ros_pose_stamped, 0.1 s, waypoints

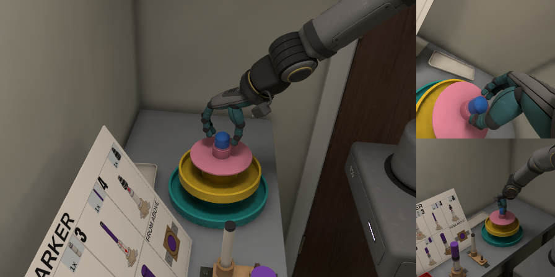R 442 -40 148, 0 0 -100, 89 -46 0, 40, tips 13 13 104, 18 65 105, 4 65 105. Base. Camera 442 597 593, 3 -81 -58, -100 -8 5
pose: {position: {x: 0.4417, y: -0.0400, z: 0.1483}, orientation: {x: 0.854, y: 0.520, z: -0.001, w: 0.001}}
gripper: {position: 0.0396}
thumb: {thumb_x: 0.0128, thumb_y: 0.0130, thumb_z: 0.1044}
index: {index_x: 0.0175, index_y: 0.0651, index_z: 0.1054}
middle: {middle_x: 0.0036, middle_y: 0.0653, middle_z: 0.1053}
base: {forward: 0.0000, left: 0.0000, turn_left: 0.000}

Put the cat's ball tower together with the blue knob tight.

pose: {position: {x: 0.4413, y: -0.0395, z: 0.1482}, orientation: {x: 0.801, y: 0.599, z: 0.000, w: 0.001}}
gripper: {position: 0.0403}
thumb: {thumb_x: 0.0128, thumb_y: 0.0131, thumb_z: 0.1044}
index: {index_x: 0.0184, index_y: 0.0652, index_z: 0.1056}
middle: {middle_x: 0.0036, middle_y: 0.0646, middle_z: 0.1055}
base: {forward: 0.0007, left: -0.0004, turn_left: 0.000}
